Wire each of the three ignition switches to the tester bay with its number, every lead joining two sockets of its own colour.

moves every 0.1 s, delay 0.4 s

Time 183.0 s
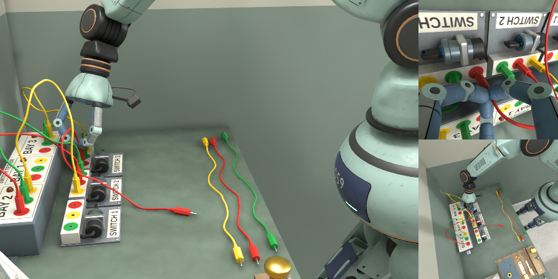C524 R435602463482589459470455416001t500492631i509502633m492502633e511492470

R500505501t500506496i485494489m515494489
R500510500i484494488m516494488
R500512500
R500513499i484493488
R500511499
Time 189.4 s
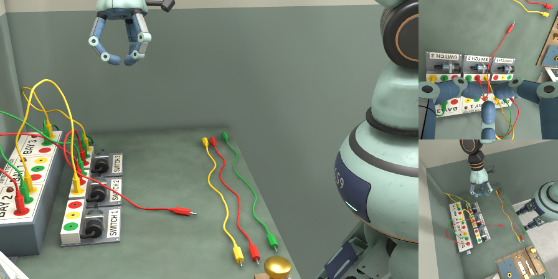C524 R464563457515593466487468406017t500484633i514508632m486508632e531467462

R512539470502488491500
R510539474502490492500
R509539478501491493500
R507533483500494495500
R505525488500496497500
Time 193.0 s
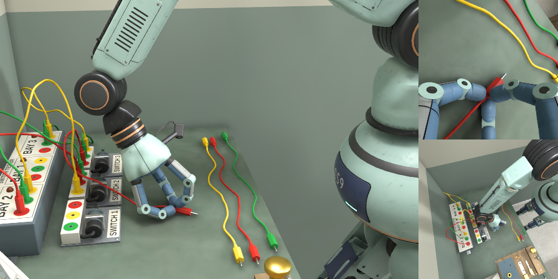C524 R487613429551585485516473405005t500489631i509505631m491506631e509493444

Rt500503499i499499500m503498498
R499498500m504497498
R496489502503503502500t500504498i498499499m505496497
R492478504505506504500t500504498m504497497
R489467506507508506500i499499499m504497497
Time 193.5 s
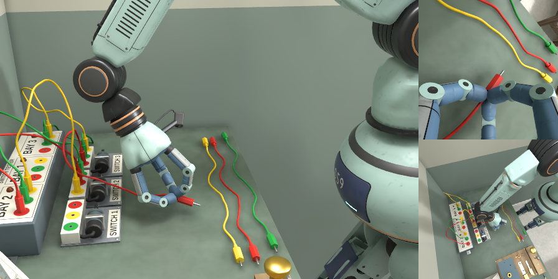C524 R487610429551585485516473405002t500490631i506503630m492506631e510490444

R486459507509510508500i498499499m505496497
R484454508510511508500t500505497i497498498m506495496
R484455508510511508500t500506497i496498498m507495495
R484455508511511508500
R484454508511512508500
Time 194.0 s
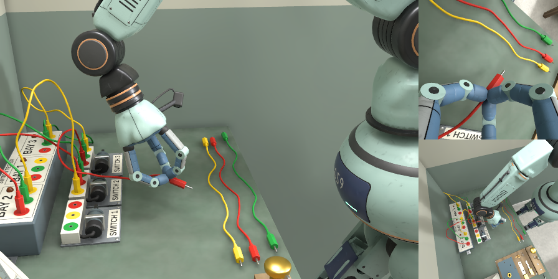C524 R481596431541591488506484401001t500490632i506503630m492506632e518479445

R483457508510511508500t500506496i495497497m508494494
R481462509510511508500t500507495i494496496m509493493
R477471511511511508500t500506496i495497497m508494494
R472479513511512509500i496498498m507495495
R469486515510512509500i496497497m507494494
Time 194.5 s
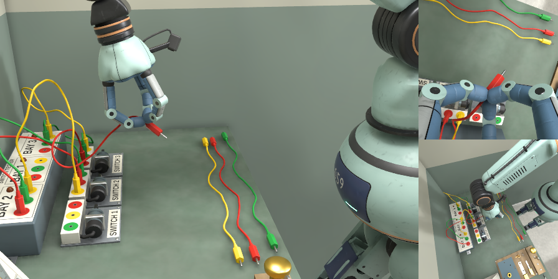C524 R471570436523597500483504402001t500491632i506503630m492506632e531466446

R468491516510511509500i495497496m508494493
R467492516511511509500t500508495i494496496m509493493
R467493515511511508500i493496495m510493492
R466496516511511509500
R466500516510511509500
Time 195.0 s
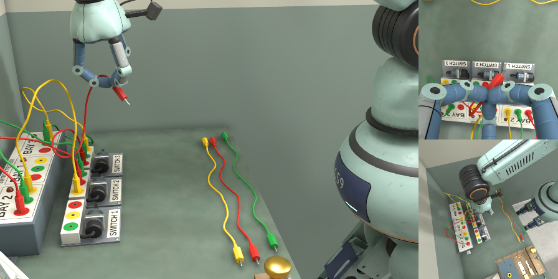C524 R456560443509599514462517409001t500491633i506503630m492506633e530467445

R467503516510511509500
R466505517511511509500
R466508516511511509500
R469513515511511509500
R476522514510511509500
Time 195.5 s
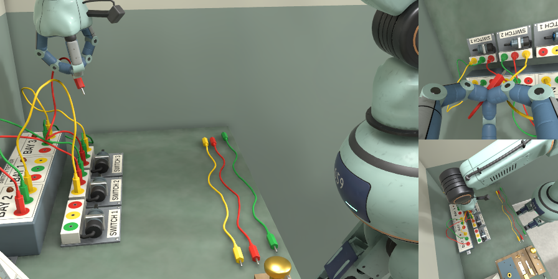C524 R437559452499595532440525424001t500491633i505503630m492506633e521476444

R483532511509510508500
R489540508508508507500
R494544505507506506500
R498541503504504504500
R499534501502502502500
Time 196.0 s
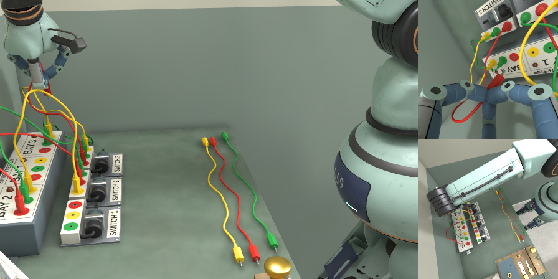C524 R422568460493586550422527444001t500491633i505503630m492506633e509492441

R500524500t500506496i496497497m507494494
R500514500
R501507500
hold
R500500500
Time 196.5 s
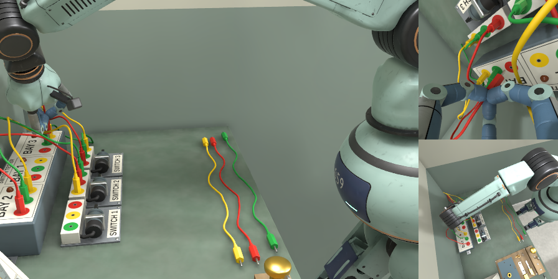C524 R420588462492582557416525451001t500491633i505503630m492506633e504503440

hold
R499500500
R497502501500500502500
R494504503500501504500
R493505504500501503500
R494505503499501502500
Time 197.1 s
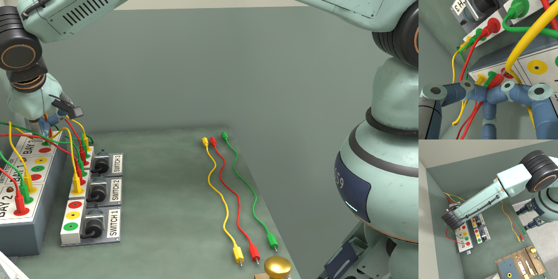C524 R420590462491582557417525451001t500491633i506503630m492506633e504504440

R496505503
R497504503
R498503501499500500500
R500502498497500500500
R501501496493500500500
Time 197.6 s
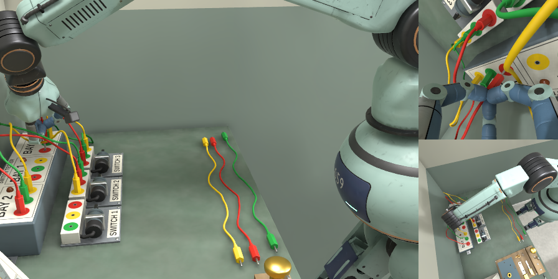C524 R417592463489582556415521452001t500491633i506503630m492506633e503506440

R501501495489500500500
R501502496490500499500i495497497m508494494
R501503496493499499500i496498498m507494495
R500503497496499500500i495497497m508494494
R500501499498500500500t500507495i494497496m509493493
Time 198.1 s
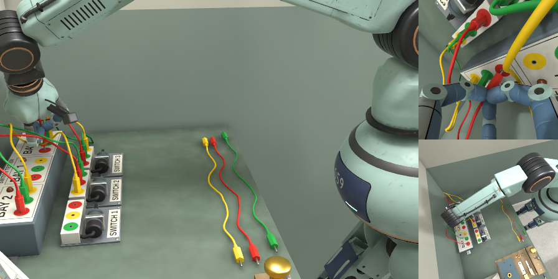C524 R417593463489586550415517451001t500491633i506503630m492506633e503505443

Rt500508495i493496495m510492492
Rt500509494i493496494
hold
R500502500t500510493i491495493m512491490
R500506500i491494492m513490489
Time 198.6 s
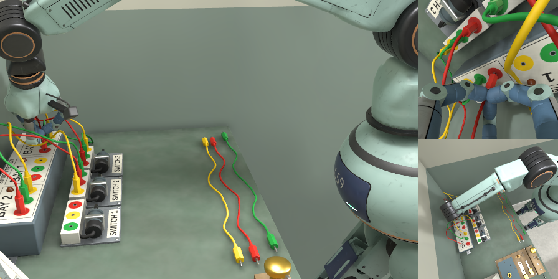C524 R417593461489590541415513449001t500491633i505503631m492507633e504504444

R500509501
R500511501
R500512502
R499511501
R499511500
